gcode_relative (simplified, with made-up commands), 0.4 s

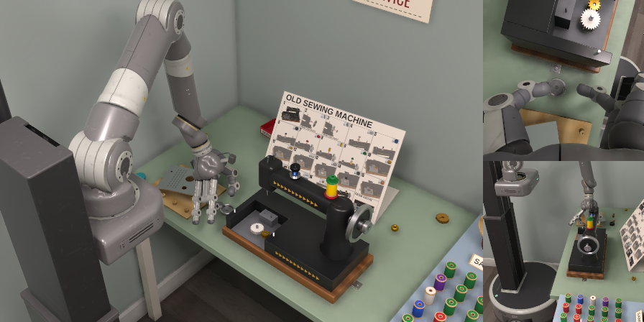R 499 55 59, 5 -45 -89, -98 -21 5, 46, tips 0 -36 158, 30 124 157, 0 34 161, -30 125 157. Base. Camera -494 -939 1321, 57 54 -62, 67 -74 -2

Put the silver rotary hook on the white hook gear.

G91 G1 X9.4 Y9.1 Z-15.8 A-0.1 B0.0 C-3.4 S46.1
